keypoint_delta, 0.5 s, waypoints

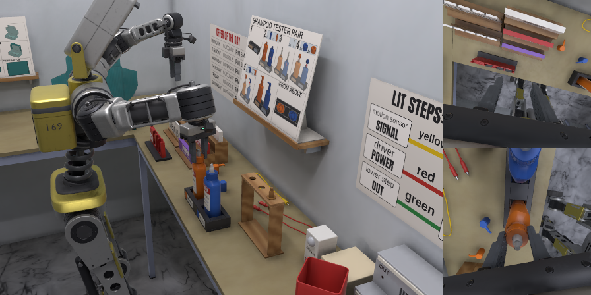R -76 615 1296, 1 100 0, -76 1 -65, 35. L -182 441 1667, 0 100 0, 41 0 -91, 48. Base. Camera 793, 0 41 91, 100 0 0

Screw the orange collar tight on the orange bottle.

R501500500506500507490500493 L500500500
